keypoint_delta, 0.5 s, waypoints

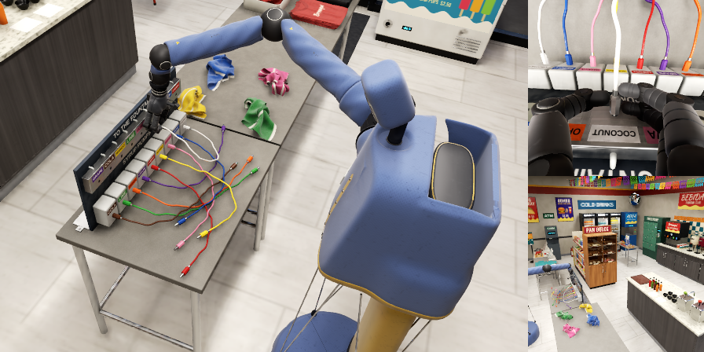R -337 1320 1573, -11 99 5, -36 0 -93, 13, tips 0 -20 158, 15 12 160, -15 19 160. Base. Camera 1547, 5 71 71, 100 -8 0

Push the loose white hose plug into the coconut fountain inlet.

R499500501495499488504499513t500523487i500483490m500481492 B500500500
